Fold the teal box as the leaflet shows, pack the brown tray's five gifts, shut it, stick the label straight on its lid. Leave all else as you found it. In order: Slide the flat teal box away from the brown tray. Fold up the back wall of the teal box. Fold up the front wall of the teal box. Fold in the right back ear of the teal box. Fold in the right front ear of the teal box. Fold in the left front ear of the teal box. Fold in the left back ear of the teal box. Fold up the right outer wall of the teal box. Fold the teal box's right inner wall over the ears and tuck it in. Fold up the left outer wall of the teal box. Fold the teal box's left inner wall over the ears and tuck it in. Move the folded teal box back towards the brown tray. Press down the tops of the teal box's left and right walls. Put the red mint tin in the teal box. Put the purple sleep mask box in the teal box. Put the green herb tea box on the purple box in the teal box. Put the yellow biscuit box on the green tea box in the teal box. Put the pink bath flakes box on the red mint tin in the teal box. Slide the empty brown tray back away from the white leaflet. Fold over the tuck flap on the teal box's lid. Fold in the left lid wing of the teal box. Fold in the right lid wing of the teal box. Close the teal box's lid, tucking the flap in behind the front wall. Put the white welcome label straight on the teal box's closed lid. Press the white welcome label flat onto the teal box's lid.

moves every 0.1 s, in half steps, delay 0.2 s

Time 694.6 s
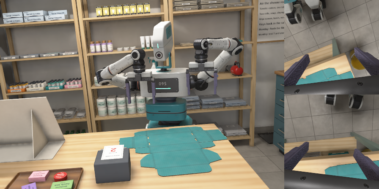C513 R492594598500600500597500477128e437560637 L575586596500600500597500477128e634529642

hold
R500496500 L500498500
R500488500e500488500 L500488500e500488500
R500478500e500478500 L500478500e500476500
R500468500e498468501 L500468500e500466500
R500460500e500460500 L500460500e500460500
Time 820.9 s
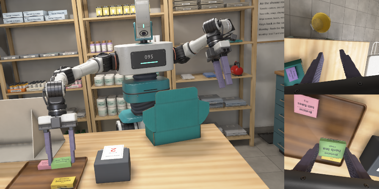C513 R418607464503597475599500511068e403543554 L582559514511591461524459412046e610501607

hold
hold
R512458510
R526420523
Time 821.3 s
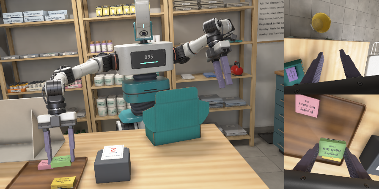C513 R418607464503597476599500511068e404543554 L582559514511591461524459412046e610501607

R539424541
R553452557502498500500
R561478569502496500500
R564496577502494498500e465498525
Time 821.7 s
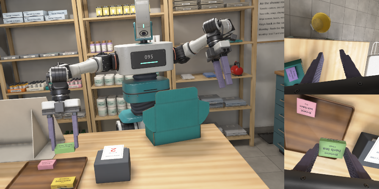C513 R425593470502597475599501511068e397538558 L582559514511591461524459412046e610501607

R566504581502494498500
R566504581502494498500
R566506579504494498500
R566506579504494500500
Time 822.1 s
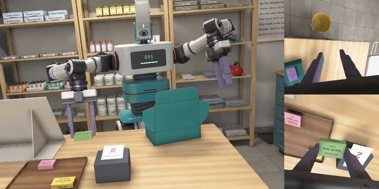C513 R439591487503597475599501515068e391538563 L582559514511591461524459412046e610501607

R566506581502494500500
R566506581502494498500
R566506579502496498500e508494492
R568504577502496500500e518498484
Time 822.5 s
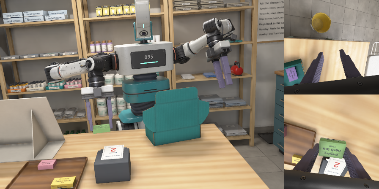C513 R454592505504597475598501520068e390540564 L582559514511591461524459412046e610501607

R574504572502494500500e531500475
R581508566e543502467
R585506556502496498500
R591506546
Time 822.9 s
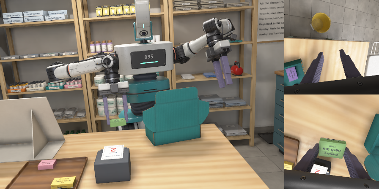C513 R470593522505597476597501523068e397539558 L582559514511591461524459412046e610501607

R595508538
R597508532
R597508526
R600508524e599500474
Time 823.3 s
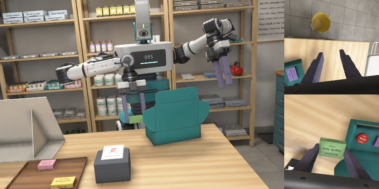C513 R490595532506597477597500524068e415541549 L582559514511591461524459412046e610501607

R599508526e596494480
R597508526
R598508524
R600506524
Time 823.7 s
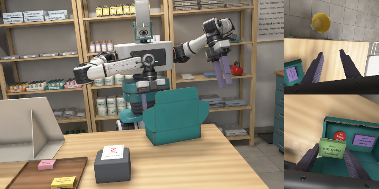C513 R512597538505597477597500524068e437541544 L582560514511591461524459412046e610502607

R596516524
R586528520
R554556507
R522578496
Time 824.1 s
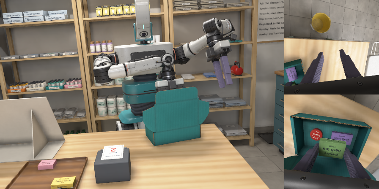C513 R534600543505597477597500524068e459542546 L582559514511591461524459412046e609502607

R502570494e498530504
R498546496
R498524498
hold
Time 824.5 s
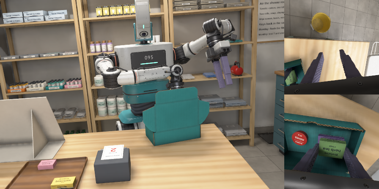C513 R539614543506597476597500524068e461549548 L582559514511591461524459412046e610501607

hold
hold
R500498500500500502514
R500500500500500502510
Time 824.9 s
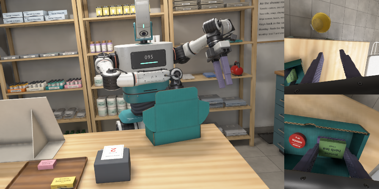C513 R539616543506597477597500524068e460549548 L582559514511591461524459412046e610501607

R500500500500500500500
hold
hold
hold
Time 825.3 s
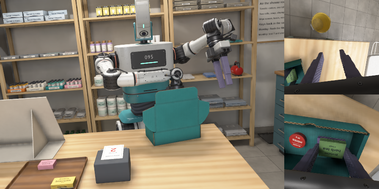C513 R539616543506597477597500524068e461549548 L582559514511591461524459412046e610501607

hold
hold
hold
hold
R500476502
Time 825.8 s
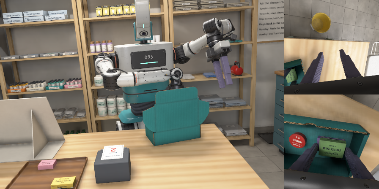C513 R539616543506597477597500524078e461549548 L582559514511591461524459412046e610501607

R498432508
R478416506500500500505
R444434495
R416458482498500500504e416476484
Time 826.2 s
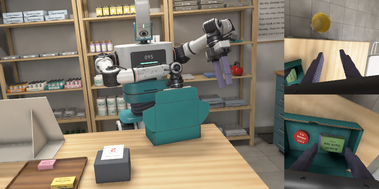C513 R537604544506597476597500524078e459544547 L582559514511591461524459412046e610501607

R403476474
R399488474498500500500
R397490474
R397490474500500502503
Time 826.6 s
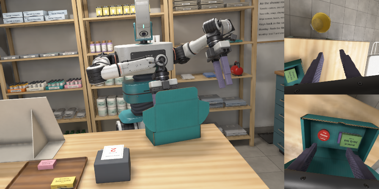C513 R516597539507596474597499524082e438541544 L582559514511591461524459412046e610502607

R397490472498500502500
R397490472498500502505e397492530
R397490472e399488538
R401490464498502500500e407492544
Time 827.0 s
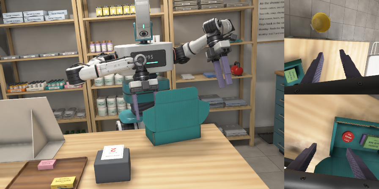C513 R496595533507596473597500525087e420541547 L582559514511591461524459412046e610502607

R405492454496504500500e415496548
R411492444496504500500e431498547
R417494432496504500500e449494539
R426500422496506502505
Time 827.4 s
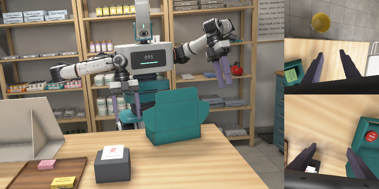C513 R474592524507595471597500523087e398539557 L582559514511591461524459412046e610501607

R434498415494508500500
R438498413494508500500
R438498413494508500497
R440498411492508500500
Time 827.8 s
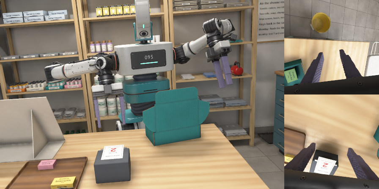C513 R458592507506594468598500519092e389539564 L582559514511591461524459412046e610501607

R440498409492510500500
R440498409492510500500
R440498409492508500500e514496486
R440500411494508500500e518494484
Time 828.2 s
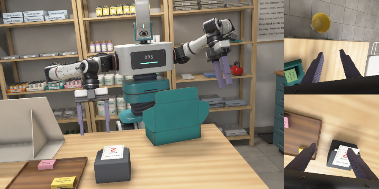C513 R444592487505593463599500512089e389540565 L582559514511591461524459412046e610501607

R442498409492508500500
R442502411492508500500
R442506411492508500500
R456528427494506500500
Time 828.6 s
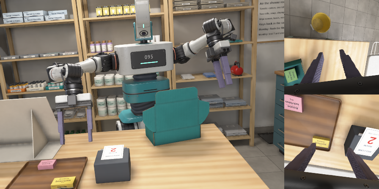C513 R429592464503591459600500506089e395539559 L582559514511591461524459412046e610501607

R477562459496504502500
R492564484
R500532494
R502506498
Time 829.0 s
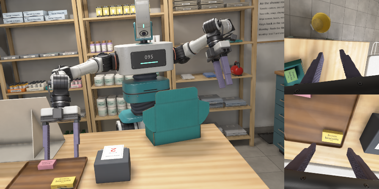C513 R422602454501590457600500503089e402543556 L582559514511591461524459412046e610501607

hold
hold
R500530488500500500504
R501556476
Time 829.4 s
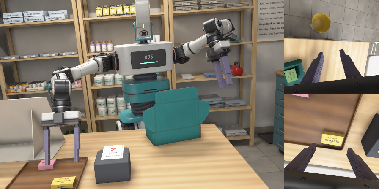C513 R422603454501590456600500503089e402544556 L582559514511591461524459412046e610501607

R503558476
R500546482
R500530490498502500497
R498518496
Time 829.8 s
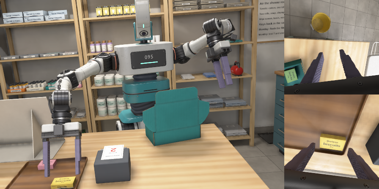C513 R422614449501590457600500503093e409548552 L582559514511591461524459412046e610501607

R488508500
R476504499
R470500499
R474500499
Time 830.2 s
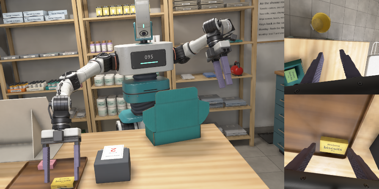C513 R421617449501590456600500502090e410550552 L582559514511591461524459412046e610501607

R492500500
R508502500
R510508500
R504516500
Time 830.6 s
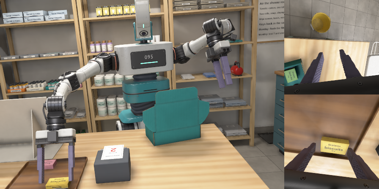C513 R417617448501590456600500502090e409550553 L582559514511591461524459412046e610501607

R500512500
hold
hold
R500500500500500500476
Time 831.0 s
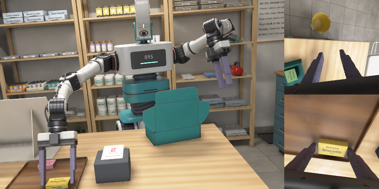C513 R418619448501590456600500502090e410551553 L582559514511591461524459412046e610501607

hold
hold
hold
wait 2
R500486500
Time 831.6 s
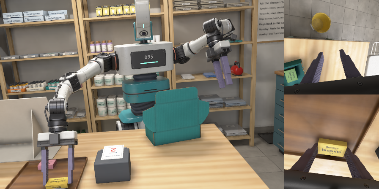C513 R418619448501590456600500502073e410551553 L582559514511591461524459412046e610501607

R500462500e490476500
R500444500500500500490
R500442502
R500456500
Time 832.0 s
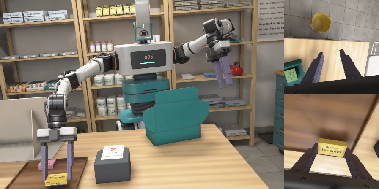C513 R418614448501590456600500502073e408548553 L582559514511591461524459412046e610501607

R500480500
hold
hold
hold
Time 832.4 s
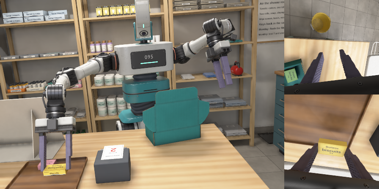C513 R418606449501590456600500502073e407544553 L582559514511591461524459412046e610501607

hold
R512460514
R525424531
R537426551502498500500
R549450565504494500500
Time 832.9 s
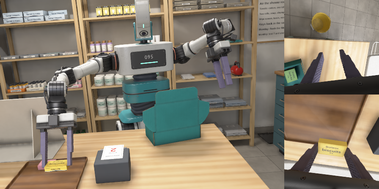C513 R421598452501590456600500502073e403542555 L582559514511591461524459412046e610501607

R554476577506492500500
R556494583508492498500e461492529
R558502587508494498500
R560502587508494500500
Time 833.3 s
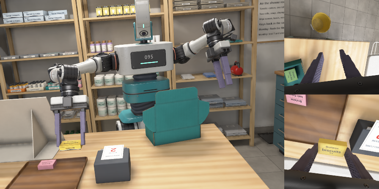C513 R432591468502591458600501507073e393539561 L582559514511591461524459412046e610501607

R558504587508492500500
R558502587508492500500
R558502587508492500500
R560502587506492500500
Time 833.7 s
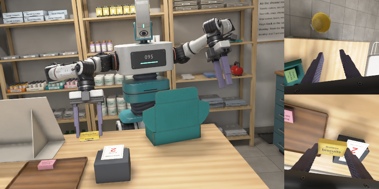C513 R443592485504592462599501511073e390539564 L582559514511591461524459412046e610501607

R560502587506492500500e502494498
R558502587508492500500
R560502585508492500500
R562504583508492500500
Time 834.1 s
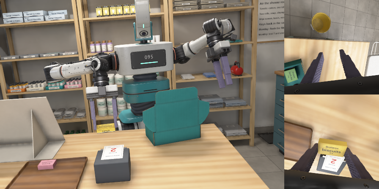C513 R458592506505594466598501518073e389539565 L582559514511591461524459412046e610501607

R568504577506494500500
R575504570502494500500
R583506560e555500459
R589508550500498498500e571498456
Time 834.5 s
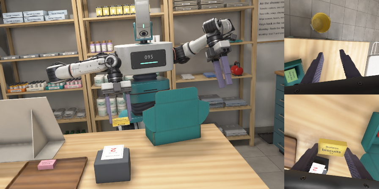C513 R471592522506595469598501522073e393539561 L582559514511591461524459412046e610501607

R593508538496498498500
R595508528494498498500
R598510524494498498500
R598510524494500496500
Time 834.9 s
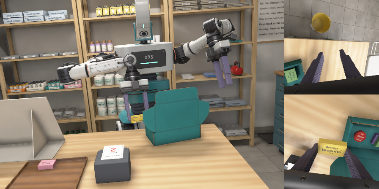C513 R493594532507594467597501524073e414540549 L582559514511591461524459412046e610501607

R598508524494500496500
R598508524494498498500e602502488
R598510524492500498500e600498494
R598510524492500496500e598502502
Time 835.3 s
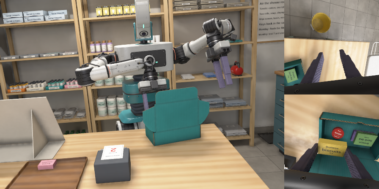C513 R515596538508592463597501524073e437542545 L582559514511591461524459412046e610501607

R594514522494498496500e594508510
R584520518494498498500e582508514
R554536507e548516511
R522548496
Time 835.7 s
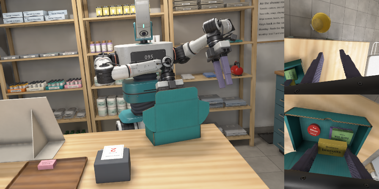C513 R536600543509590458597501524073e458543546 L582559514511591461524459412046e610501607

R504548494500500498500
R500538498
R500520500
R500506500
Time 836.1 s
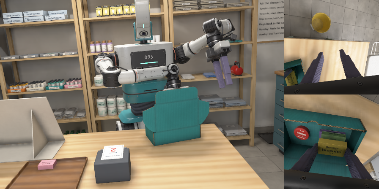C513 R539610542510590457597500524073e461548548 L582559514511591461524459412046e610501607

hold
hold
R500500500500500500514
R500500500500500500510
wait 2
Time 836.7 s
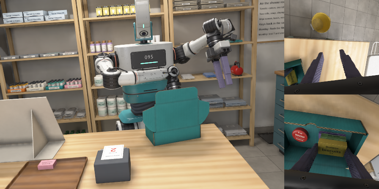C513 R539611542510590457597500524073e460548548 L582559514511591461524459412046e610501607

hold
hold
R498494500
R494464504
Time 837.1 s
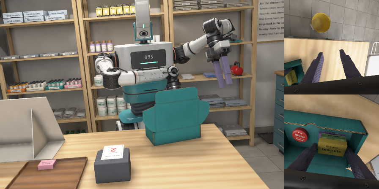C513 R539611542510590457597500524083e460548548 L582559514511591461524459412046e610501607

R484436508502500500496
R450446499504500500500e454470487
R418472484508500502497e418478484
R402488476510500502500
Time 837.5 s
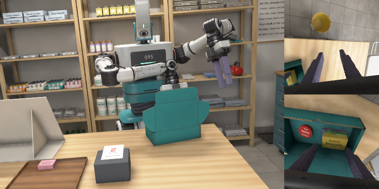C513 R533601543510590458597500524079e455544546 L582559514511591461524459412046e610501607

R400496476510500502496
R400498476508500504500
R401498474508500504496
R401498474510502504500
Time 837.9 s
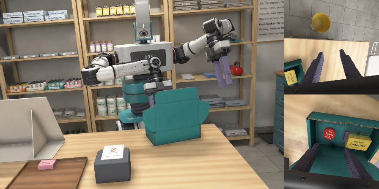C513 R512599537509593465597499524072e432543545 L582559514511591461524459412046e610501607

R398498476510502504497
R401498474510502504500e401486534
R401498472508506502500
R401498468506514502500
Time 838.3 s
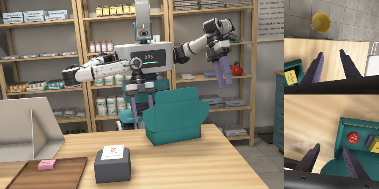C513 R492598532508595471597500524065e415543549 L582559514511591461524459412046e610501607

R403500466506522502496
R411500464506530502500
R419502462504534502500
R431504467502536502500
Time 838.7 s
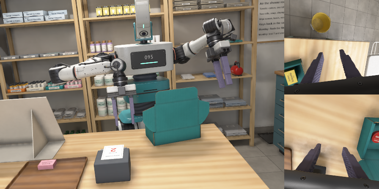C513 R468598524503597475600499508061e394541560 L582559514511591461524459412046e610501607

R439504469500536502500
R443504469500536502500
R447504469500536500500
R449502471498536500500
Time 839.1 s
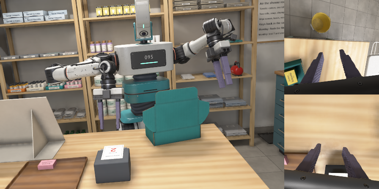C513 R453599517495597477598500480061e389541565 L582559514511591461524459412046e610501607

R447502471498536502500e494492506
R447504471500536500500
R449504471500536500500
R449504471500536500500
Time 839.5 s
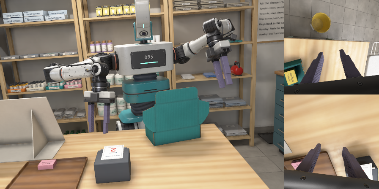C513 R443599511490597478590500457061e387540566 L582559514511591461524459412046e610501607

R449502471498536500500
R447504473498536502500
R447504473500536502500
R449504471500536500500
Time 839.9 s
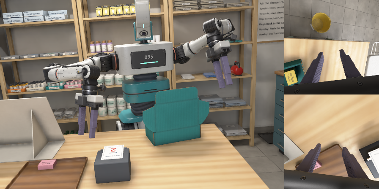C513 R430600504483597482572500431061e386540567 L582559514511591461524459412046e610501607

R451504471500536500500
R449504473500536500500
R449502473498536502500
R449502473498536502500
